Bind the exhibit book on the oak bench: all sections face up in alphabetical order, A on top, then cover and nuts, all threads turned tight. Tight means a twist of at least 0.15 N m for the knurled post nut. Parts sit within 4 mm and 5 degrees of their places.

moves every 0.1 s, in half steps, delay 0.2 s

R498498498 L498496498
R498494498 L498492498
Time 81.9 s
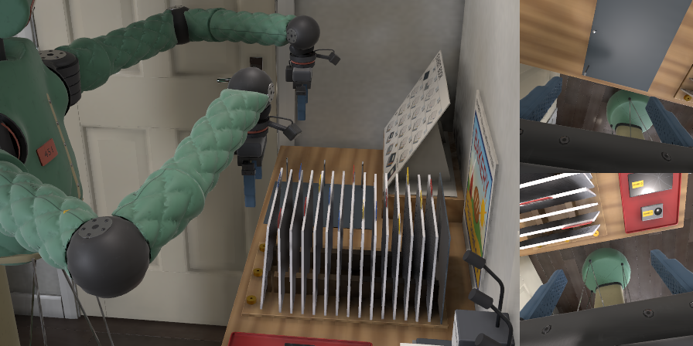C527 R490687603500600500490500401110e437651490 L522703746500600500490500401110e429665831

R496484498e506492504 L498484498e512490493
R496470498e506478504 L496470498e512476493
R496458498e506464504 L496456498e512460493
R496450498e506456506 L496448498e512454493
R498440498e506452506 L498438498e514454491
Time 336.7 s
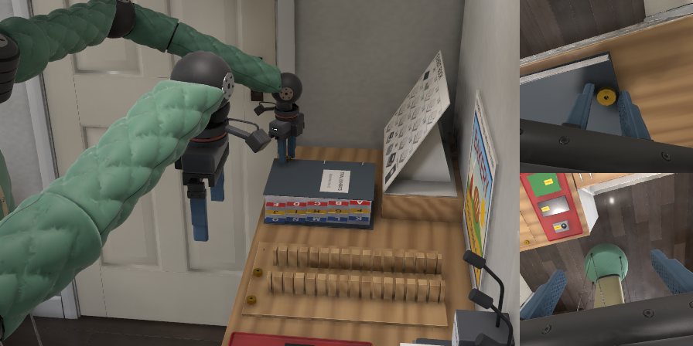C527 R475648509500600500485500401110e416611399 L511746759500600500565500576032e396635754

L498496498500614500500
L498496498500616500500
L498496498500618500500e520504493
L498496498500618500500
L498496498500616500500
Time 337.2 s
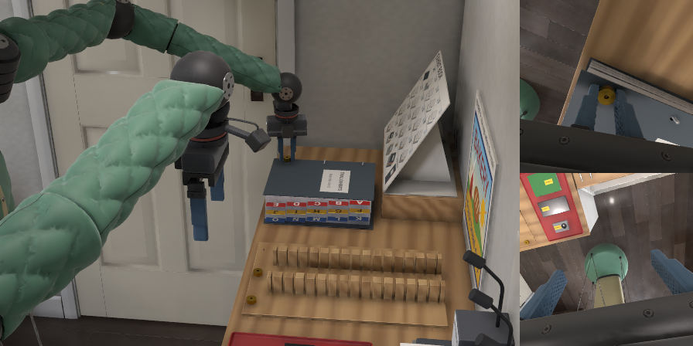C527 R475648509500600500485500401110e416611399 L511746759500600500600500493021e395636754

L498496498500616500500
L498496498500608500500
L498496498500580500500
L498496498500472500500
hold
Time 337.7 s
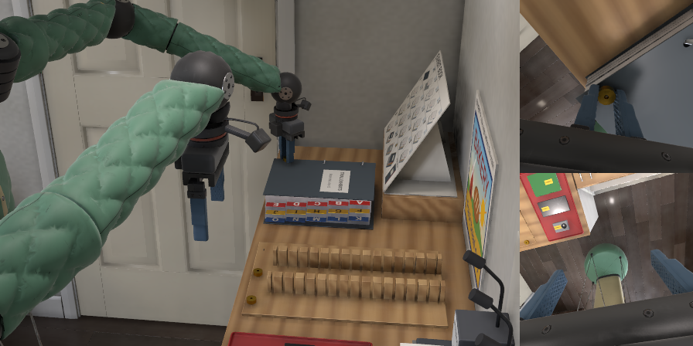C527 R475648509500600500485500401110e416611399 L511746759500600500548500412021e395636754

hold
hold
hold
L498496498500498500516
L498494496
L498484494
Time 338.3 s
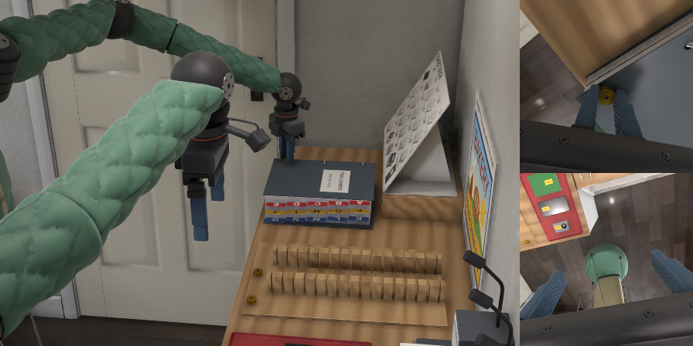C527 R475648509500600500485500401110e416611398 L511746759500600500558500418020e395636754

L495474490500498500500
L490466464500494500500
L486464433500490500500
L482472395500486500500
L477486369500486500500
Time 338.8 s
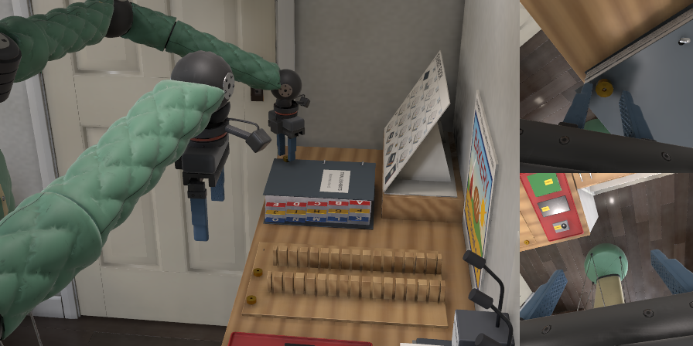C527 R475648509500600500485500401110e416611398 L510743756500600500559500420036e394635754

L474494349500484500500
L476496349500484500500e524506493
L476496351500484500500
L476496347498484500500
L471500345498484500500
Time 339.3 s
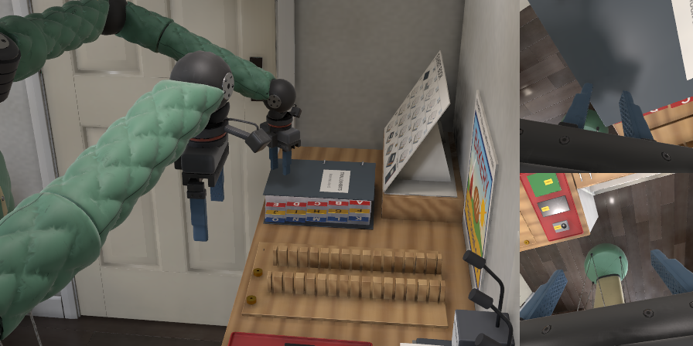C527 R475648509500600500485500401110e416611399 L505740724500600501569500428036e392633755

L472500347498484500500
L474504349500484500500e563526475
L474510349500484500500e572530468
L476516353500486500500e576534464
L474524355498486502500
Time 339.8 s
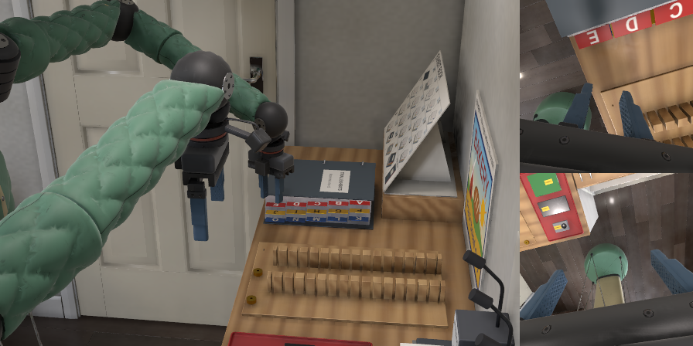C527 R475648509500600500485500401110e416611399 L498740685501600500579500439036e401637752

L474530359498486500500
L477530373500488500500
L480524399
L486518435500498500500
L492508466
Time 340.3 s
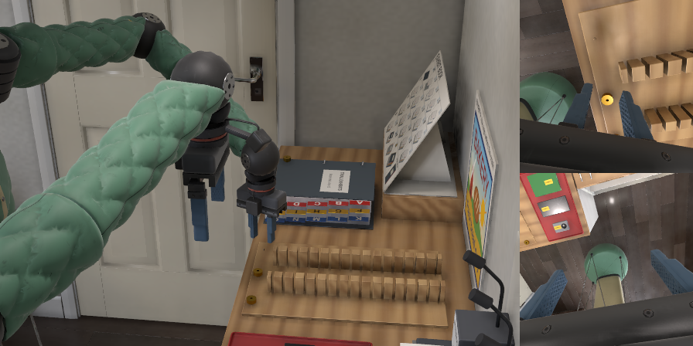C527 R475648509500600500485500401110e416611399 L493747649500600500586500449036e418647742

hold
hold
hold
hold
hold
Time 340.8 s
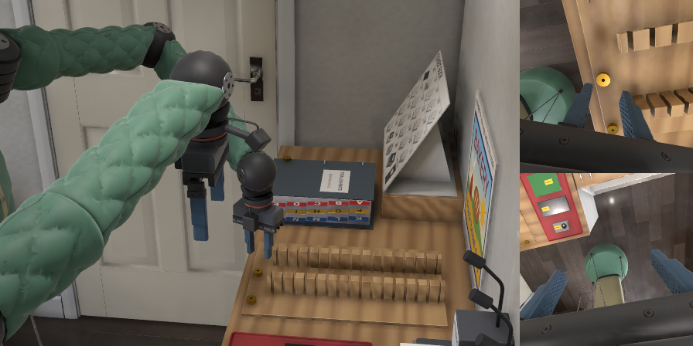C527 R475648509500600500485500401110e416611399 L491750641500600500587500450036e423651738

L498498498
hold
L498498500
Le512498493
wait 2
L496500498
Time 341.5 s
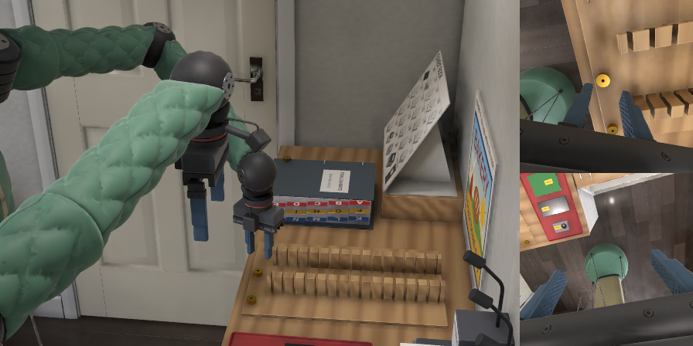C527 R475648509500600500485500401110e416611399 L491750641500600500587500450036e423651738

L492506498
L490522499
L492534498
L496542498
L498544498
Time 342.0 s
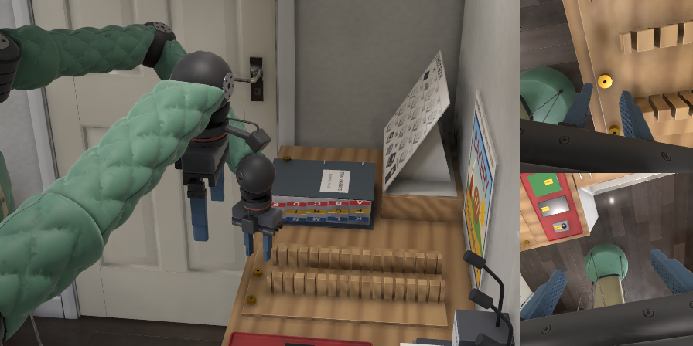C527 R475648509500600500485500401110e416611399 L490752641500600500587500450036e423651738

L498536498
L496524498
L496512498
L498506500
hold
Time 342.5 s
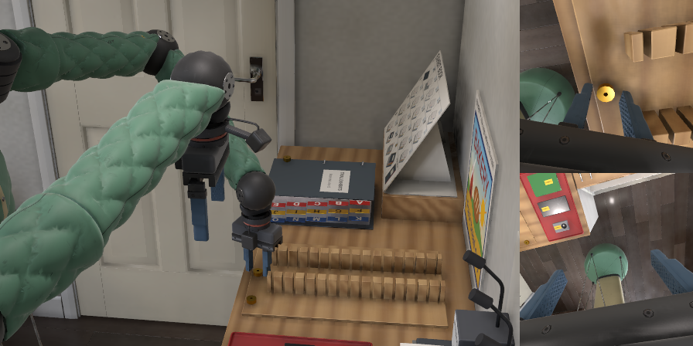C527 R475648509500600500485500401110e416611399 L490763641500600500587500450036e424656736

hold
hold
L498496498500498500464
hold
hold
hold
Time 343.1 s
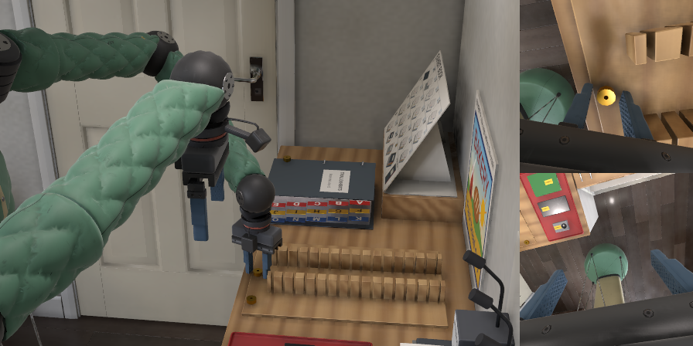C527 R475648509500600500485500401110e416611399 L490764641500600500587500450036e424656736

hold
hold
L498488498
L498474498
L500448500e502482504
L500420504500498500500e499466510
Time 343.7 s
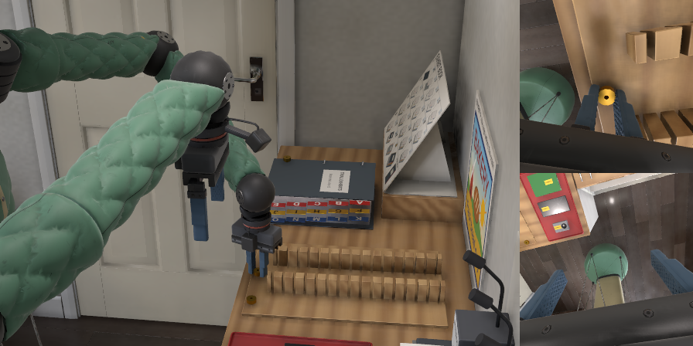C527 R475648509500600500485500401110e416611399 L490763641500600500587500451020e424656736

L509406516500488500500
L524412539500474500500
L544432568500460500500
L564450599500450500500
L572466610500446500500
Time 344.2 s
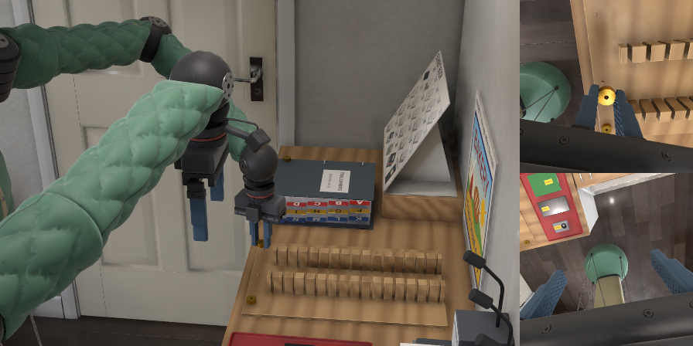C527 R475648509500600500485500401110e416611399 L494744646500600500592500462020e421648740

L579472618500446500500e492486506
L579478620500446500500e500488502
L579482620502446498500e506494498
R496498496 L579488622502444498500e512504493
L579490620502444498500e523506487
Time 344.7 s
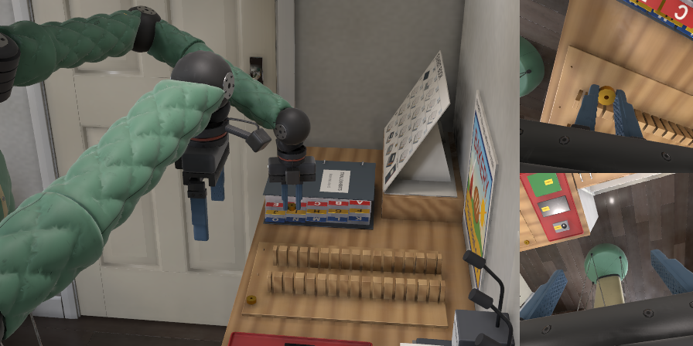C527 R475648509500600500485500401110e416611399 L513737676499600499600501508020e414642745

L581494624500444500500e529512482
L581494620500446500500e541512476
L581496624502444500500e550516469
L579496620502446498500e556518465
L579496620502446498500e562520459
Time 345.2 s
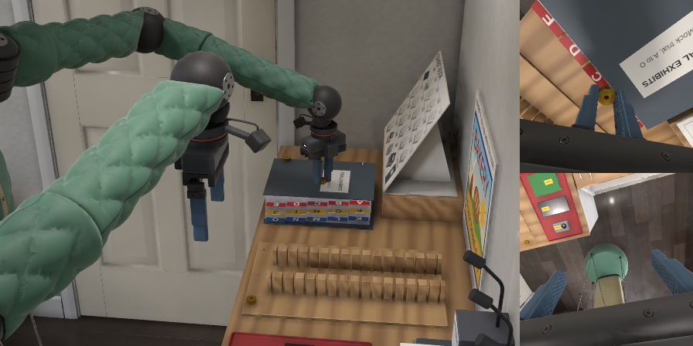C527 R475648509500600500485500401110e416611399 L535736707499600499584501555020e417642743

L579496618502446498500
L577494616504450498500
L574494612504456500500
L561496593502468500500
L546496568502482498500
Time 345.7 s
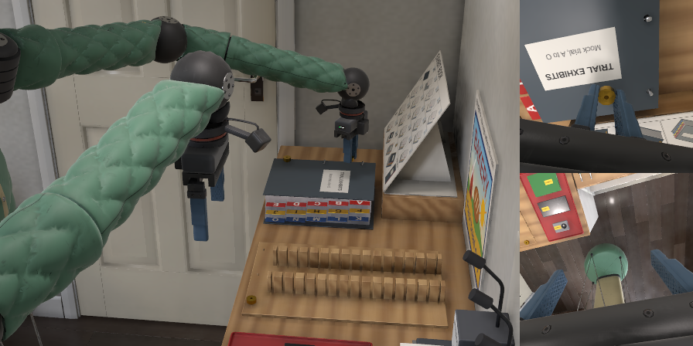C527 R475648509500600500485500401110e416611399 L555736738500600499550501587020e430646735

L524496539
L507494514
L498494500502500500500
hold
hold
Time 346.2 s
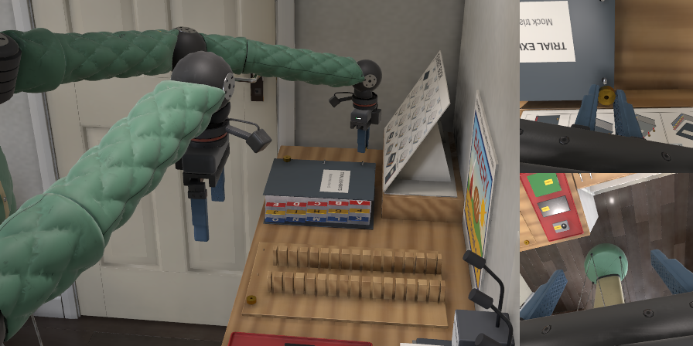C527 R475648509500600500485500401110e416611398 L564736752500600499539500592020e442650724

L498502496
L498506496
L496512496
L496516496
L496518494
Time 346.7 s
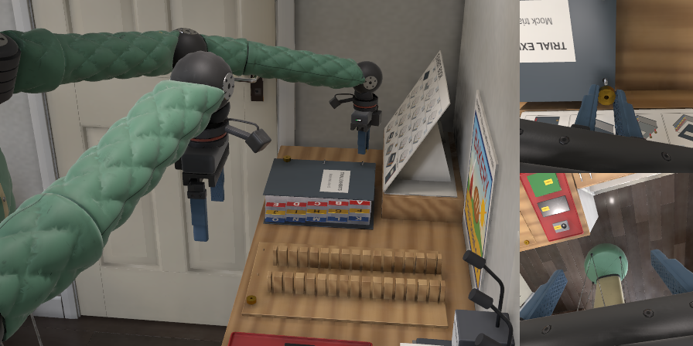C527 R475648509500600500485500401110e416611398 L564737751500600500539500592020e443650723

L498516494
L498514496
L496512498
L496508498
L496506498
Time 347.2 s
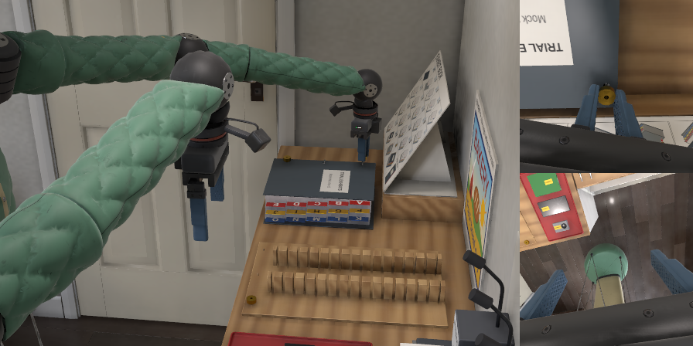C527 R475648509500600500485500401110e416611398 L565743751500600500539500592020e444653721

L496504496e532510464
L496504496
L496502496
hold
L496500496
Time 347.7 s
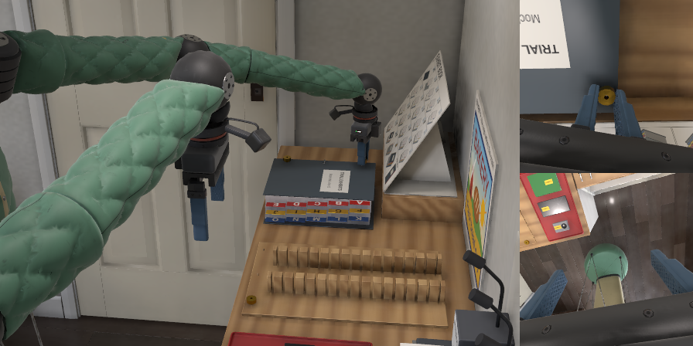C527 R475648509500600500485500401110e416611398 L564746751500600500539500592020e445654720

hold
hold
L496500496500534500500
L498500498500570500500
L498500498500596500500
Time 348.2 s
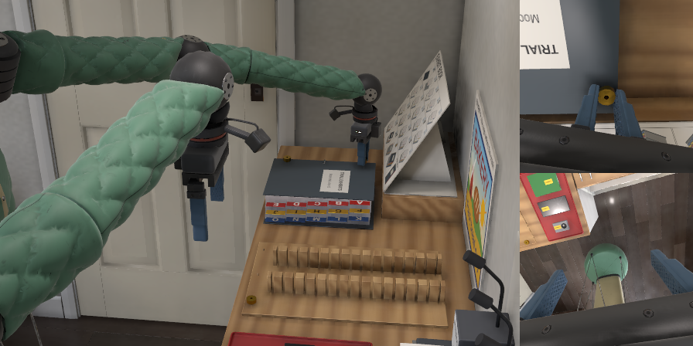C527 R475648509500600500485500401110e416611399 L564746751500600500540500592020e445654719

L498500498500610500500
L498500498500614500500e528510466
L498500498500616500500
L498500498500618500500
L498500498500618498500
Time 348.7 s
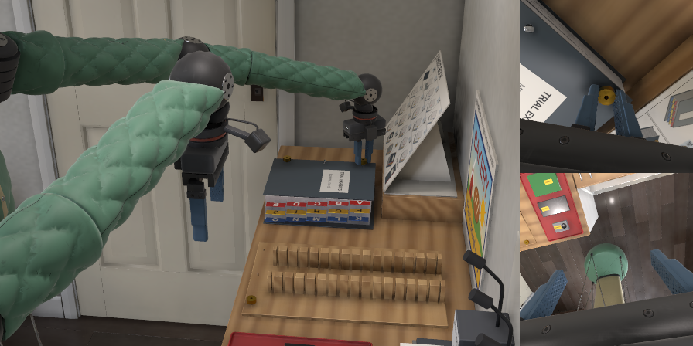C527 R475648509500600500485500401110e416611399 L564746751500600500596500527020e446655719

L498500498500616498500e526510471
L498500498500618498500
L500500498500616500500
L500500496500618500500
L500500496500614498500e525508473
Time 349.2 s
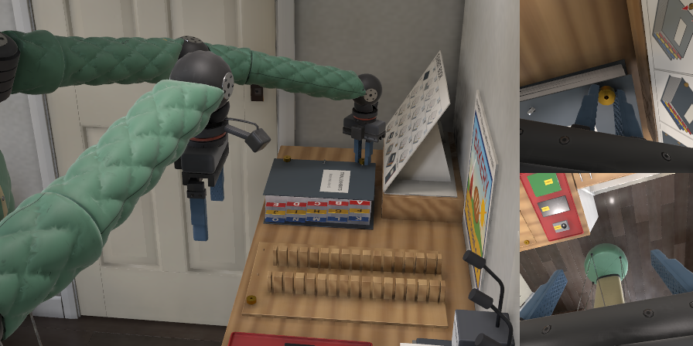C527 R475648509500600500485500401110e416611399 L564746751500600500572500431020e446655719

L500500496500616498500
L500500498500616498500
L500500496500618498500
L500500496500618498500
L500500496500616498500e525508473
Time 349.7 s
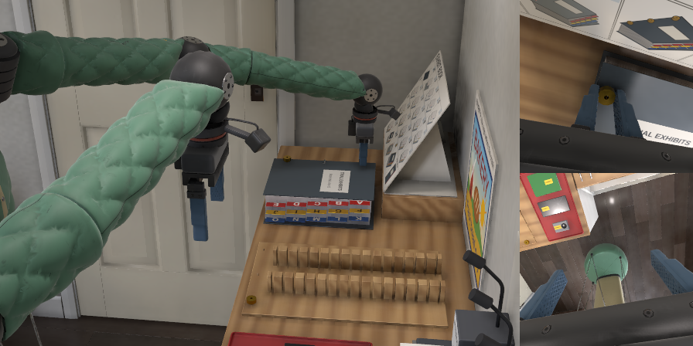C527 R475648509500600500485500401110e416611399 L564746751499600500480500402020e446655718

L500500496500616498500
L500500496500616498500
L498500496500618498500
L498500496500618498500
L498500496498618500500e526510467
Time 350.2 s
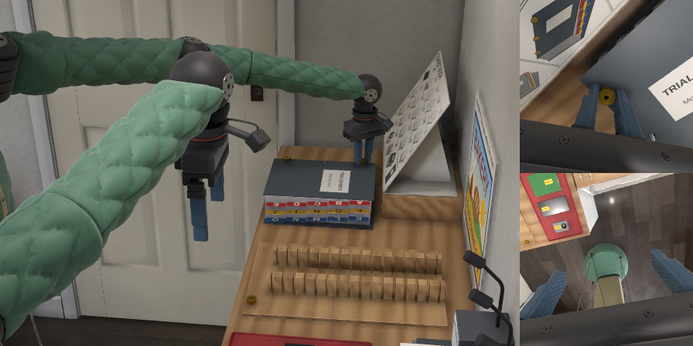C527 R475648509500600500485500401110e416611399 L564746751500600500406500465020e446655719

L498500494498614500500
L498500494500606500500
L498500496500584498512
L498500496500522498500
L498500496500458500500
